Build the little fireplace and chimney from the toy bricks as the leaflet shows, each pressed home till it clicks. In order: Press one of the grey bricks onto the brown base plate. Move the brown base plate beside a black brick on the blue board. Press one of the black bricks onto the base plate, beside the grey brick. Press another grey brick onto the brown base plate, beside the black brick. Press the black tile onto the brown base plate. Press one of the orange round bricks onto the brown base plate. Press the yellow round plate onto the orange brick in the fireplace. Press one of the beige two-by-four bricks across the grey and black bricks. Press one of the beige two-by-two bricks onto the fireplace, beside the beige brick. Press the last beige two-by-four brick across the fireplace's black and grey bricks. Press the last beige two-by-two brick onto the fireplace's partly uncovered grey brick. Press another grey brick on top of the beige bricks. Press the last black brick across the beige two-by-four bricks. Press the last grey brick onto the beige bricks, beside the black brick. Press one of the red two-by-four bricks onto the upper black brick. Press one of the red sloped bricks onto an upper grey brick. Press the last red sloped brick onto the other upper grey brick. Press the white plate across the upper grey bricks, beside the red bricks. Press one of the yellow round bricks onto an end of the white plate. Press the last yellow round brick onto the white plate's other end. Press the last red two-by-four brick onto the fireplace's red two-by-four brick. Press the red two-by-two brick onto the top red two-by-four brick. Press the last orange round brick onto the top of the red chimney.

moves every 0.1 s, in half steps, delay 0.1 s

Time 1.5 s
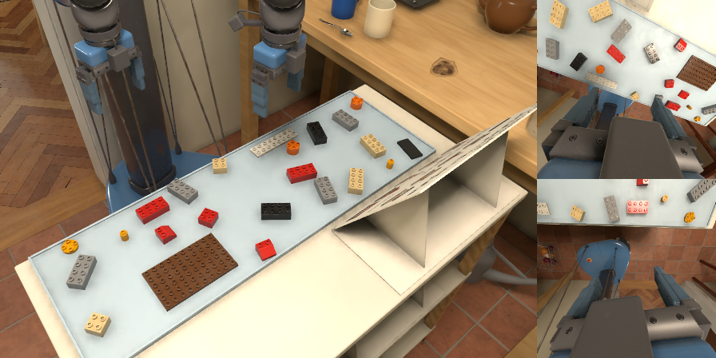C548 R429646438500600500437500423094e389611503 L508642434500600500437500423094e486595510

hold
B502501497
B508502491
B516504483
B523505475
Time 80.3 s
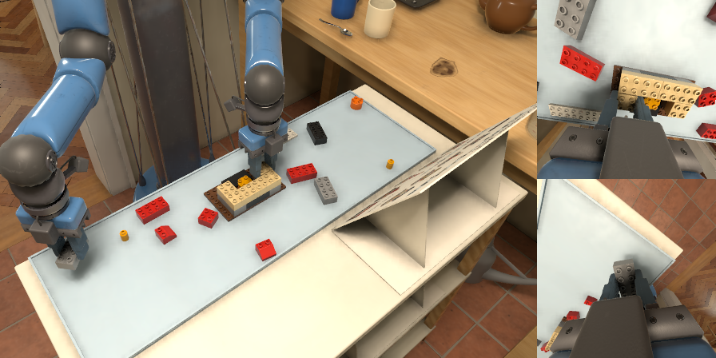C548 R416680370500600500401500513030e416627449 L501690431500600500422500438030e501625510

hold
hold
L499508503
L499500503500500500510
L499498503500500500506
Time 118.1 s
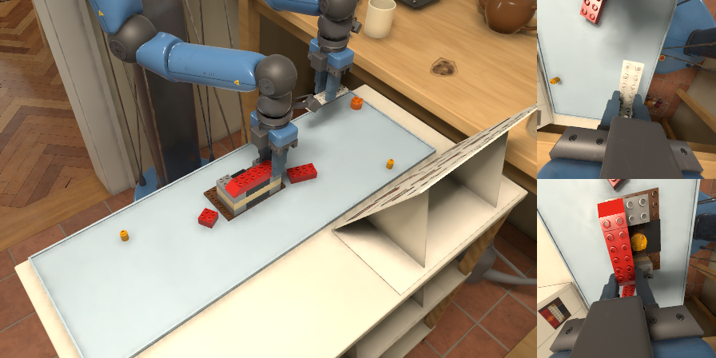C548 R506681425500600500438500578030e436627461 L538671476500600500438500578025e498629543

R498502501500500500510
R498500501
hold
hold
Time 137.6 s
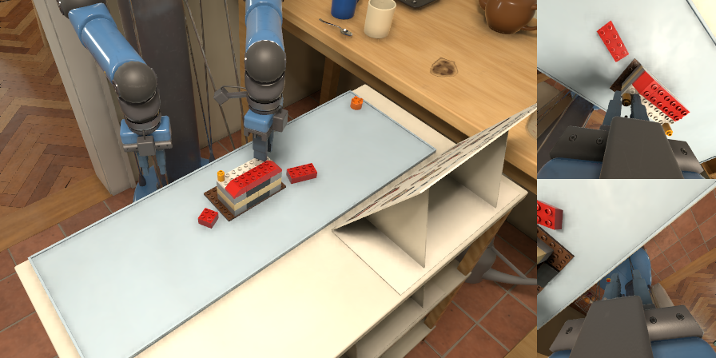C548 R443687427500600500401500485024e401625496 L501679434500600500463500407020e500626514

L500478500
L501472502
L503474501500496500500
L512486500500488500500
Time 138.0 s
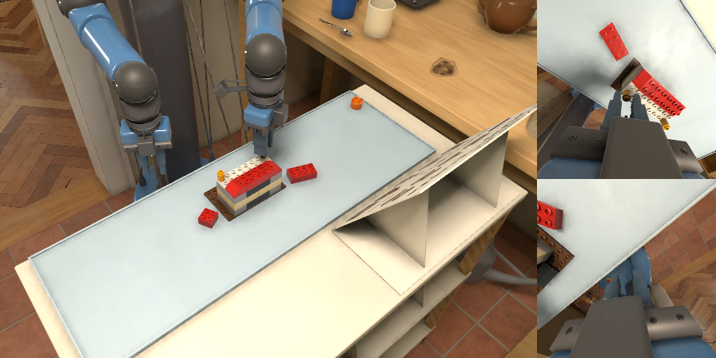C548 R443687427500600500401500485024e401625496 L502675434500600500463500407020e501626514

L522496501500480500521
L535500504500468500500
L548500506500458500500
L554506507500452500500
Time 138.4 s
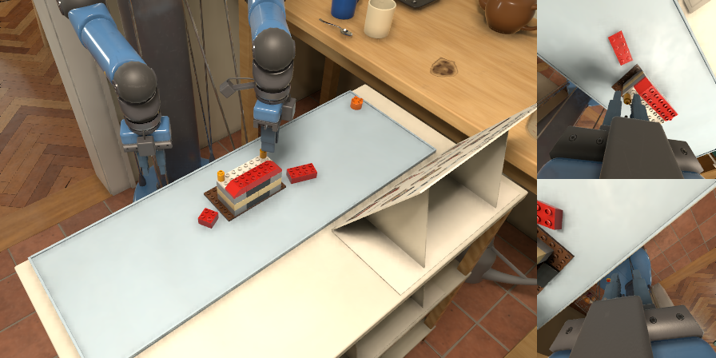C548 R443687427500600500401500485024e401625496 L506673434500600500478500402020e502626514

L555516506500450500500
L553534505500452500500
L547550504502458499500
L533558503502468499500
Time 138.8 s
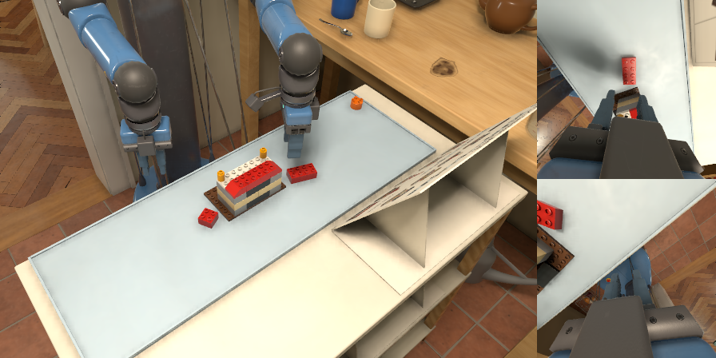C548 R443687428500600500401500485024e401625496 L518677435500600500516500401041e505626514

L520554502500480500500
L510540501499490498500
L504524500
L501512502
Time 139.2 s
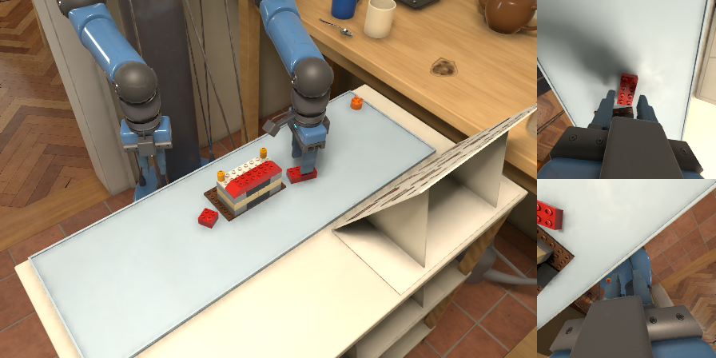C548 R443687427500600500401500485024e401625496 L524689436500600501533501406041e506626513

hold
hold
hold
hold
L500510500
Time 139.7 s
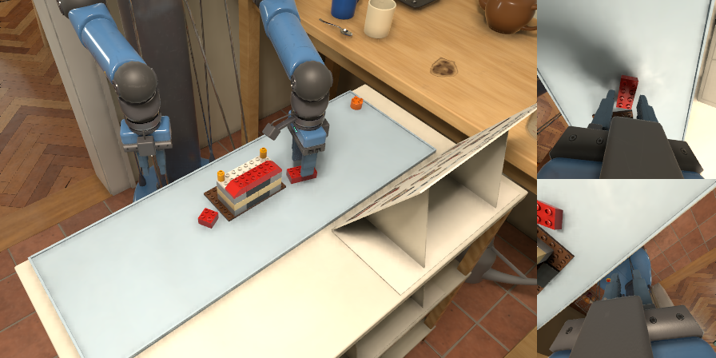C548 R443687427500600500401500485024e401625496 L524690436500600500533500406041e506626514

L500520500
L500524500
L500524500
L500516500
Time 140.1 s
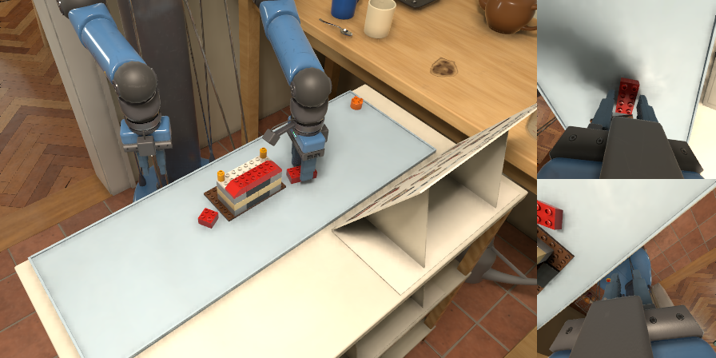C548 R443687427500600500401500485024e401625496 L524695436500600500533500406041e506626513

L500506500498500501460
L500502500
hold
hold
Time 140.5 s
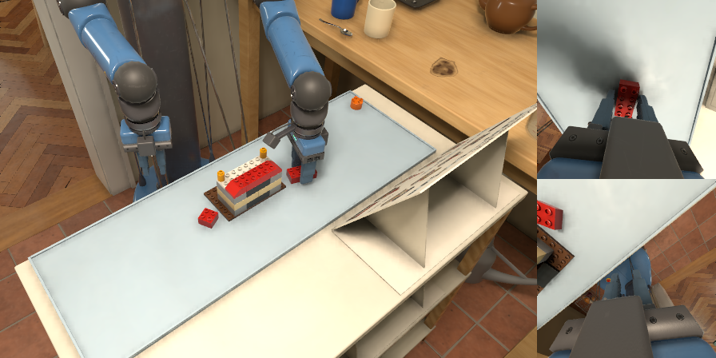C548 R443687427500600500401500485024e401625496 L524696436500600500533500406040e506626513

hold
hold
hold
L498492501
L498480501
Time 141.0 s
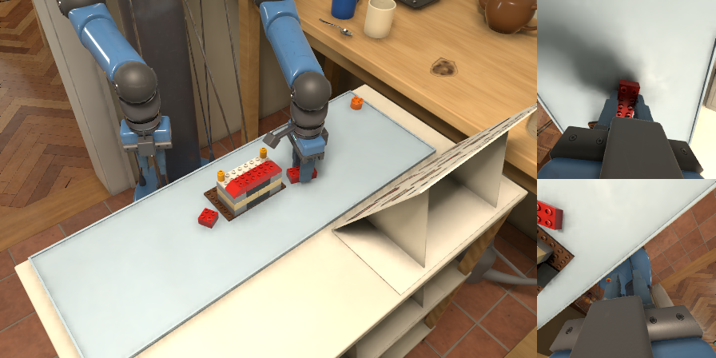C548 R443687427500600500401500485024e401625496 L524696436500600500533500406030e506626513

L500462500
L500446500
L500430500
L496422498
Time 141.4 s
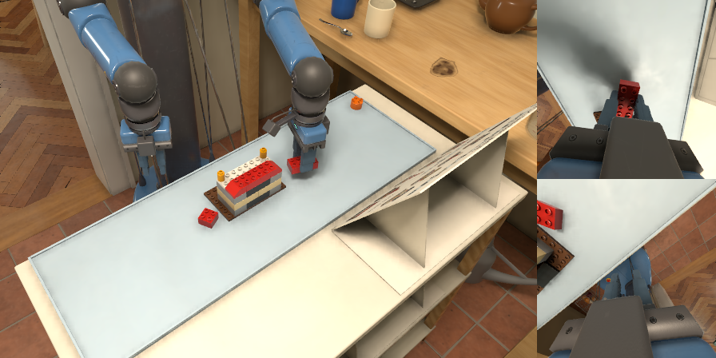C548 R443687427500600500401500485024e401625496 L524688436500600499533499406030e506626514

L483428487503494501500
L465440474503486501500
L441460457500478500500
L419476442500472500500
